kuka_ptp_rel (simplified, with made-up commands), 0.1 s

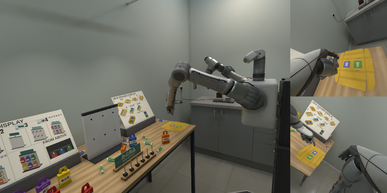R joints 89 73 -46 122 -96 98 -112, 488 -187 353, 0 0 -100, 100 0 0, 104, tips 9 -10 133, 25 112 135, 7 113 135, -11 113 131. L joints 112 48 -137 102 18 3 97, 665 72 121, 2 -2 -100, -59 81 -3, 0, tips 27 -86 102, 31 -118 131, 5 -43 70, -11 -40 63. Torso joints 706. Base. Camera 6 1235 553, 62 -76 -17, -78 -62 -7

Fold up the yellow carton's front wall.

L: PTP_REL {A1 -0.16, A2 0.08, A3 -0.06, A4 -0.12, A5 -0.08, A6 0.35, A7 -0.20}
